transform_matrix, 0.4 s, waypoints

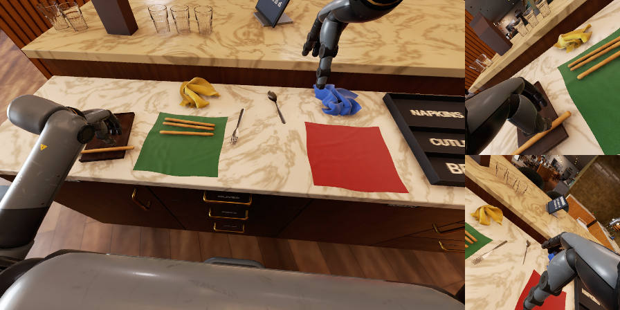R 504 -136 317, 0 0 -100, 100 0 0, 96, tips 17 -13 122, 29 106 123, 6 107 125, -18 107 121. L 474 418 67, 1 0 -100, -99 -15 -1, 24, tips 16 -27 124, 25 -67 124, 6 -67 124, -14 -67 120. Base. Head 5 56. Camera 121 6 529, 56 5 -83, 8 -100 0
right matrix: 0.000 1.000 -0.001 0.504 1.000 0.000 0.001 -0.136 0.001 -0.001 -1.000 0.317; gripper: 0.096; thumb: 0.017 -0.013 0.122; index: 0.029 0.106 0.123; middle: 0.006 0.107 0.125; ring: -0.018 0.107 0.121
left matrix: 0.151 -0.988 0.010 0.474 -0.988 -0.151 0.002 0.418 -0.001 -0.010 -1.000 0.067; gripper: 0.024; thumb: 0.016 -0.027 0.124; index: 0.025 -0.067 0.124; middle: 0.006 -0.067 0.124; ring: -0.014 -0.067 0.120
base: 0.000 0.000 0.000
head: 0.083 0.974

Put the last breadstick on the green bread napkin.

right matrix: 0.000 1.000 -0.001 0.504 1.000 0.000 0.000 -0.136 0.000 -0.001 -1.000 0.317
left matrix: 0.195 -0.981 0.004 0.451 -0.981 -0.195 0.011 0.473 -0.010 -0.006 -1.000 0.051; thumb: 0.016 -0.026 0.124; index: 0.026 -0.066 0.124; ring: -0.015 -0.067 0.120
